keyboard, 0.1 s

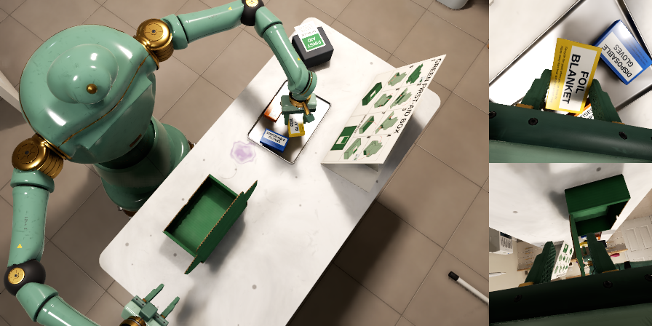R -222 1166 -11, 45 66 60, -80 -1 61, 45. L 165 1291 564, 1 99 -17, -100 -1 -9, 53. Base. Camera 2093, -1 95 30, 100 1 0

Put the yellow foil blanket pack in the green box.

L> a16 r7 s19 q2 x9
